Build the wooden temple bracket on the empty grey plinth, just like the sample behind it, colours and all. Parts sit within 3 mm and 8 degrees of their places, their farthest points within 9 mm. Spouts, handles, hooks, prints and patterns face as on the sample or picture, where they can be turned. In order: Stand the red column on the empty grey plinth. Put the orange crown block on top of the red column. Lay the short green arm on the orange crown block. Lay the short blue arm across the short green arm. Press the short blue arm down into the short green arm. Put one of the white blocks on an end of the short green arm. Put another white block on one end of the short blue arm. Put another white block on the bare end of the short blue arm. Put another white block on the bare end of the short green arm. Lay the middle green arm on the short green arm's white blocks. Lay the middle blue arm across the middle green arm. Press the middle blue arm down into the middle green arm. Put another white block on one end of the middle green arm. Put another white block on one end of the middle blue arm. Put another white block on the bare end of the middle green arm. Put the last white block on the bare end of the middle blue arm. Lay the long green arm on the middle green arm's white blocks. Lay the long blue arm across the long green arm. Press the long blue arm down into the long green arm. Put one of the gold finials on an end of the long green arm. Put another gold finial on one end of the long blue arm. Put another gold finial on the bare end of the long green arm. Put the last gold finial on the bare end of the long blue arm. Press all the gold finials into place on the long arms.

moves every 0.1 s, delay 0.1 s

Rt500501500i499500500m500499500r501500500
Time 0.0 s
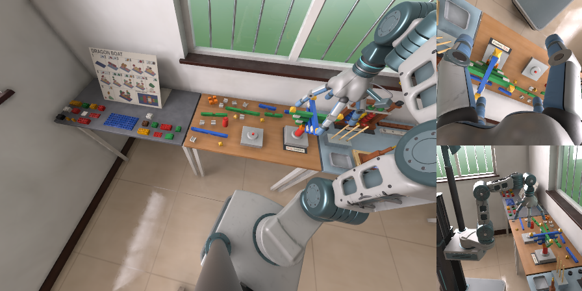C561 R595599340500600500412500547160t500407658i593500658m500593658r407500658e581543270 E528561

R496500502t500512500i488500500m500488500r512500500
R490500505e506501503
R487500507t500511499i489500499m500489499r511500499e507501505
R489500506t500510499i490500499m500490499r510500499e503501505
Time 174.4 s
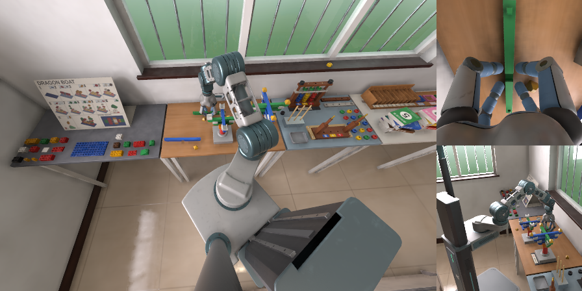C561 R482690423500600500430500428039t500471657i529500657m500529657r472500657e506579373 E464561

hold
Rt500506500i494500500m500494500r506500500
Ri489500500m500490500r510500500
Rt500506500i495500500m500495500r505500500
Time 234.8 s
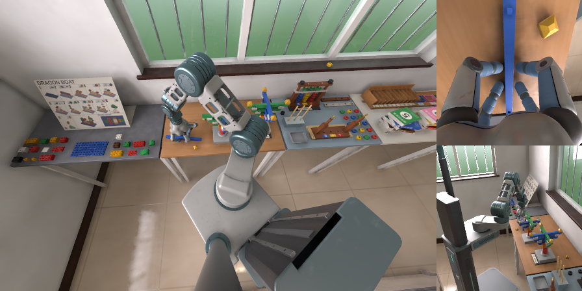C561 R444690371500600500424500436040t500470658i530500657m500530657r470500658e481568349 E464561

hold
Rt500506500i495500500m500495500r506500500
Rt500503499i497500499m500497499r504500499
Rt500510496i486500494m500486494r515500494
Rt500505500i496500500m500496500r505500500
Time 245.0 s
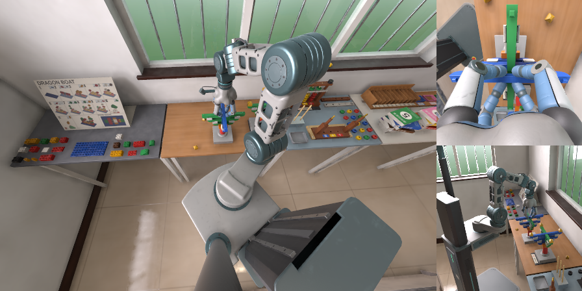C561 R505640377500600497565502576021t500480656i520500656m500521656r479500656e535543322 E464561

R499500503498501500500
hold
hold
R500500500
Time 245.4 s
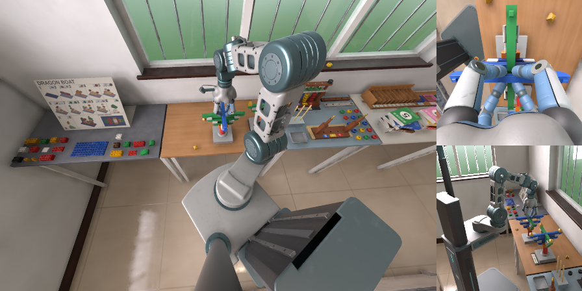C561 R505640378500600495566504575021t500480656i520500656m500521656r479500656e534543323 E464561

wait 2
R500500499
R500500498
R500500497
hold
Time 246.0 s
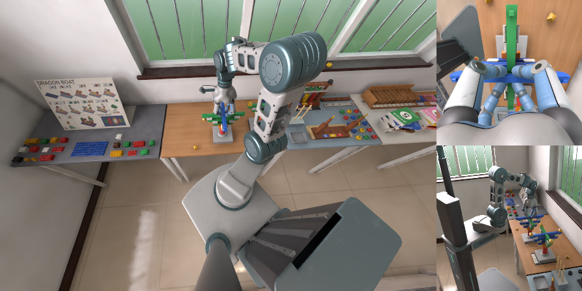C561 R505640377500600495566504575021t500480656i520500656m500521656r479500656e535543323 E464561

R500499498
R500498499
hold
R500497500
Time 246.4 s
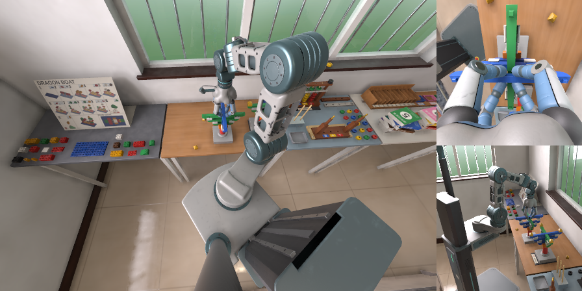C561 R505640377500600495566504575021t500480656i520500656m500521656r479500656e535543322 E464561

hold
R500497500
hold
hold
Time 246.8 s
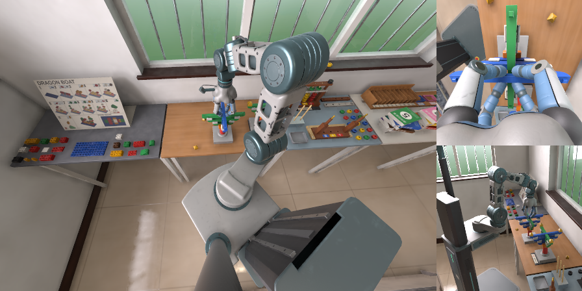C561 R505639377500600495566504575021t500480656i520500656m500521656r479500656e535543322 E464561

hold
R500500501
R500500503
hold
R500501502
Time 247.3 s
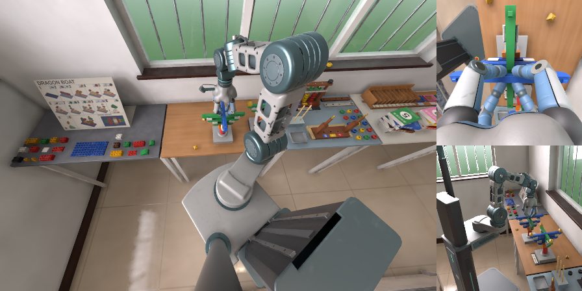C561 R505639378500600495566504575021t500480656i520500656m500521656r479500656e535543322 E464561

R500502501
R499503501
R500503500
R500503500
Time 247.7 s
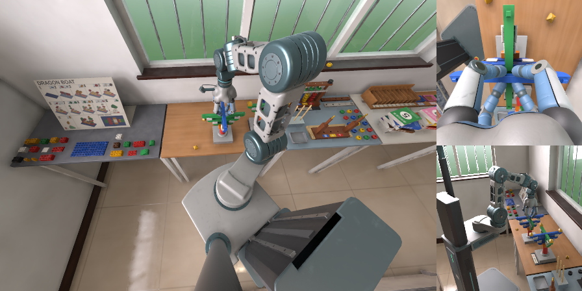C561 R505640378500600495566504575021t500480656i520500656m500521656r479500656e534543323 E464561

R500503500
R500504500
hold
hold
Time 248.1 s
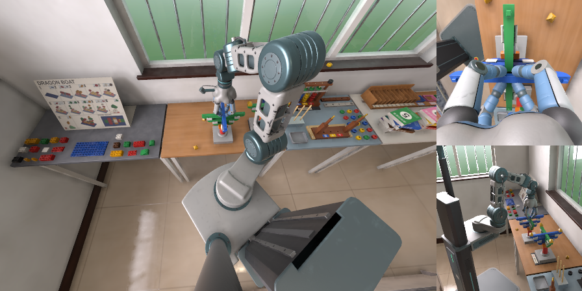C561 R505641378500600495566504575021t500480656i520500656m500521656r479500656e534543324 E464561

hold
R500500499t500508496i487500493m500486493r512500494
R500499499t500499500i501500500m500499500r501500500
R500498500t500498500i502500500m500502500r498500500
R500497500t500496500i504500500m500504500r496500500
R500493499501500500500t500494500i506500500m500506500r494500500
R500489499503500500500t500493500i507500500m500507500r493500500
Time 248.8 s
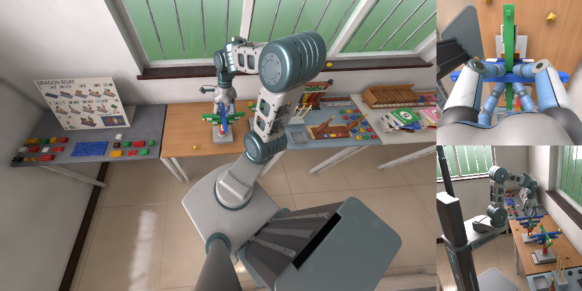C561 R505640378500600495566504575029t500476656i524500657m500524657r475500656e535543322 E464561

R500487498504500500500t500495501i505500501r495500501
R500489499503496500500m500503501r498500501
R500493500502478500500
R500497500501459500500
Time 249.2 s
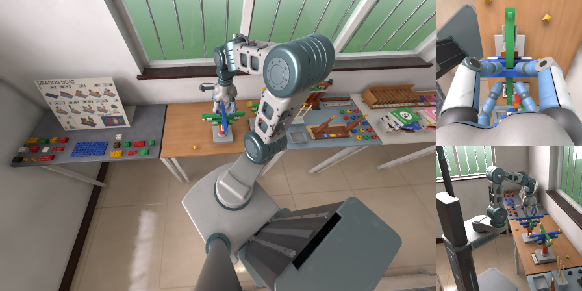C561 R505635378500600500561500579041t500470657i530500657m500530657r470500657e537543318 E464561

R500500500500449500500
R500500500500450499500
R500500500500468499500
R500500500500488500500
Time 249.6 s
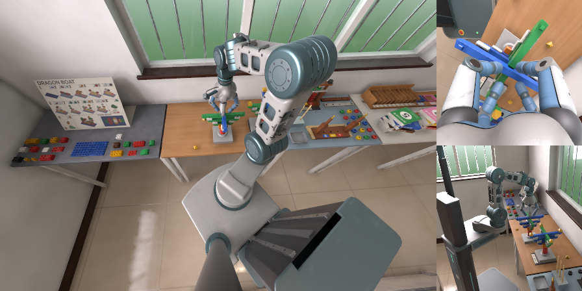C561 R505635377500600500498500600041t500470657i530500657m500530658r470500657e537543318 E464561

hold
R500500500500500500500
hold
hold
R500502500
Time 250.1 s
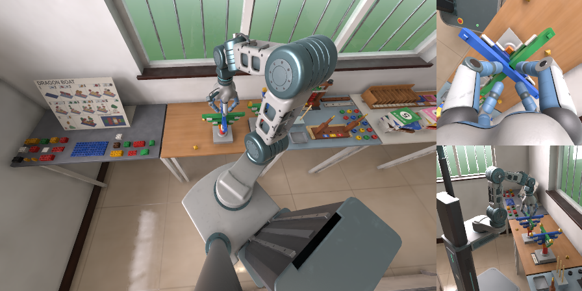C561 R505635378500600500493500600041t500470657i530500657m500530658r470500657e537543318 E464561

R500505500500499500500
R500508499
R500510499
R500512500
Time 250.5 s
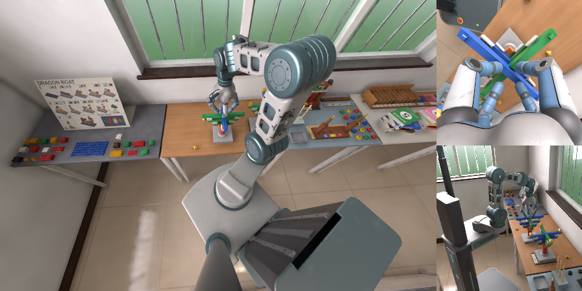C561 R505637377500600500492500600041t500470657i530500657m500530658r470500657e537543319 E464561

R500514500
R500514500
R500515500t500500501m500499500
R500514500
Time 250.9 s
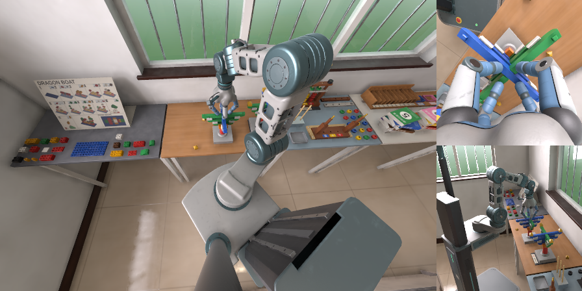C561 R505640378500600501492499600041t500470657i530500657m500530657r470500657e536543321 E464561

R500513500
R501508500t500501500i497500499m500496499r502500500
R501502500t500504499i493500498m500492498r506500498
R500501500m500493498
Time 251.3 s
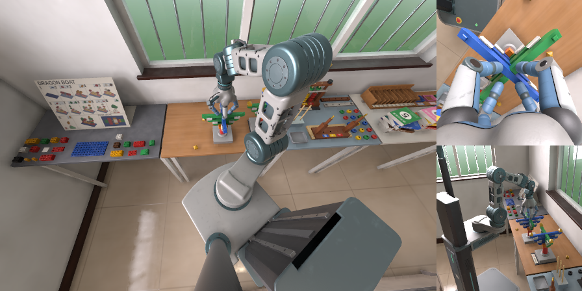C561 R505640378500600500492500600040t500470657i529500657m500530657r471500657e536543321 E464561

hold
Rt500497502i505500502m500505502r496500502
Rt500495502i506500502m500506502
Rt500498502i503500502m500503502r496500502
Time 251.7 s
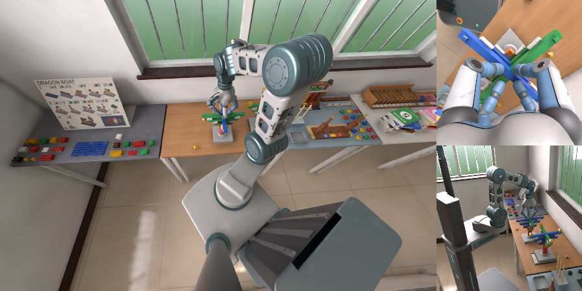C561 R505640377500600500492500600034t500473657i526500656m500526656r474500656e536543320 E464561

R500500501t500503499i494500498m500495498r505500498
R500497500t500508497i486500495m500487495r513500495
R499490500t500513495i480500492m500481492r519500492
R497483498t500509496i486500494m500486494r513500494
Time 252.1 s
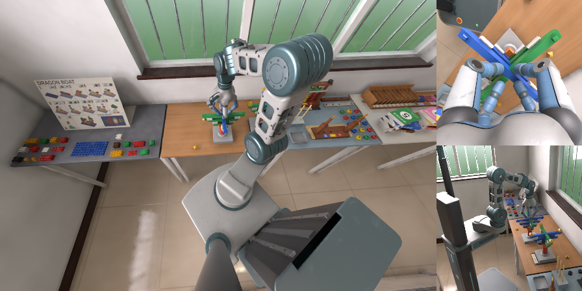C561 R505639377500600500492500600024t500477656i520500654m500520654r479500654e536543319 E464561

R487481492500499500500t500495503i510500504m500509504r491500504
R474484486500497500500
R462492479499494500500r488500506
R455501475499492500500
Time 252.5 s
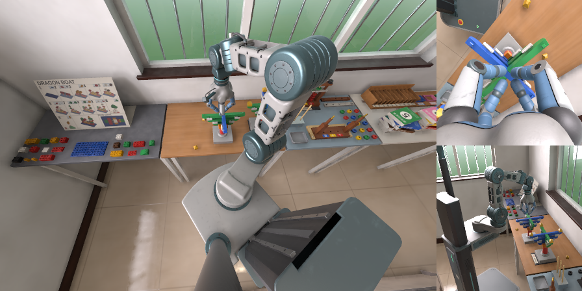C561 R497632373500600501489499599027t500476657i523500656m500522656r477500656e536543317 E464561

R453512475500491500500i502500501
R455522476500490500500m500501501
R460532478500489500500
R466539481499489501500
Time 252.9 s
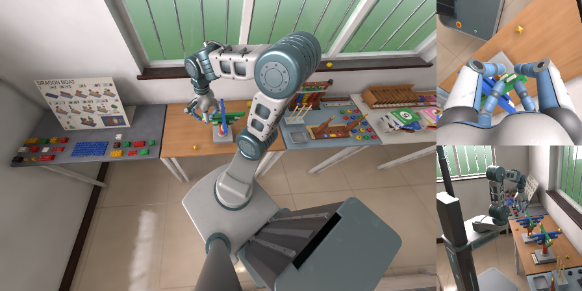C561 R478638363501600500476500597032t500474658i526500657m500526657r474500657e527543322 E464561

R473545484499489501500
R478549487500489501500e465509519
R483553491500490501500
R489554494500492501500
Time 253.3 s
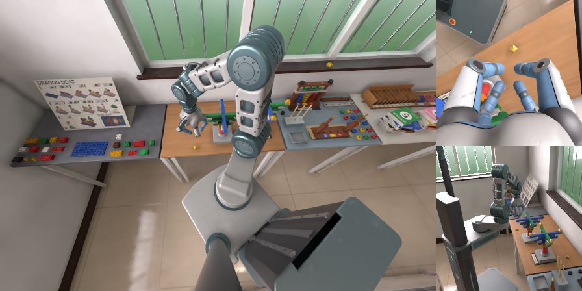C561 R467658356501600500461500592032t500474658i526500657m500526658r474500657e512546330 E464561

R493550497500494501500
R496544498500496501500
R499534499
R500525500
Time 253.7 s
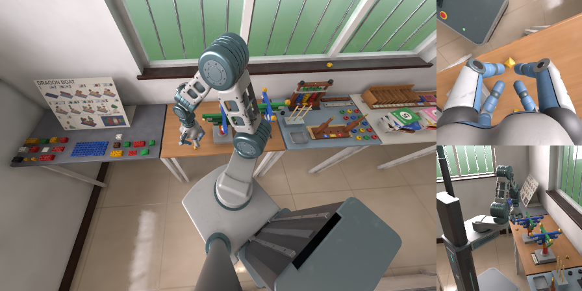C561 R464678355501600499454501589032t500474658i526500657m500526658r474500657e497553337 E464561

R500516501
R501510500
R500505500
hold
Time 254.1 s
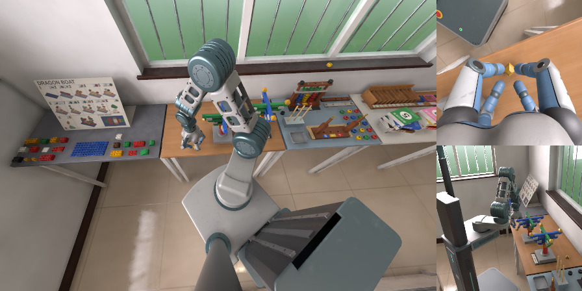C561 R464684355500600500454500589032t500474658i526500657m500526658r474500657e494555339 E464561

hold
hold
R501506501501499500500
R501512502501498500500
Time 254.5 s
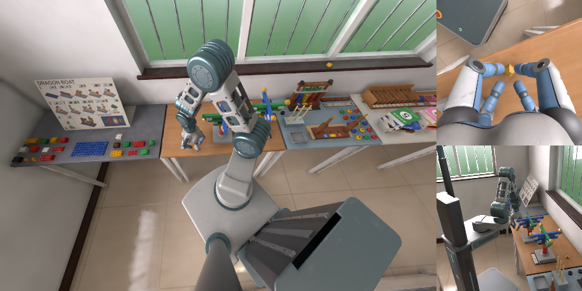C561 R464685355500600500453500588032t500474658i526500657m500526658r474500657e493556340 E464561

R500515501
R500513501
R500510500
R500507500
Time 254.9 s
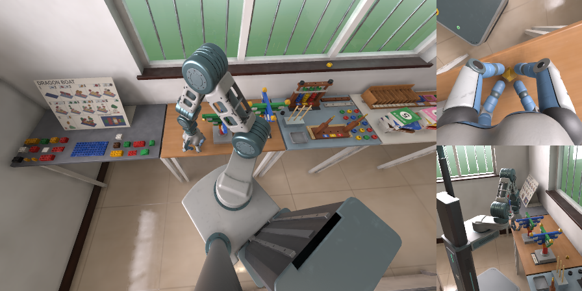C561 R464691355500600500452500588032t500474658i526500657m500526658r474500657e489559342 E464561

R500504500
hold
hold
Rt500505500i495500500m500495500r505500500
hold
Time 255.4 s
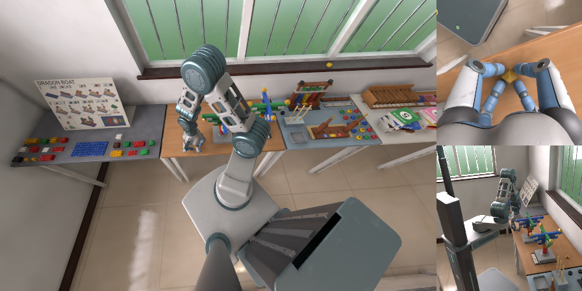C561 R464691355500600500452500588031t500475658i525500657m500525658r475500657e488559342 E464561

Rt500505500i495500500m500495500r505500500
Rr502500500
R500502500t500503499i495500498m500494498r505500498
Rt500506498i490500496m500490496r510500496
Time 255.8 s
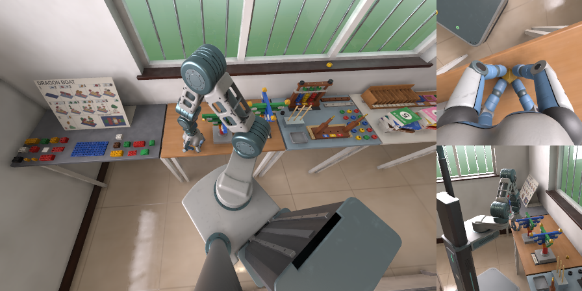C561 R464691355500600500452500588021t500480657i520500657m500520657r480500657e488559342 E464561

Rt500508496i488500494m500488494r512500494
hold
R500496501i490500495r510500495
R500486501
R501472500500502500500e522484489
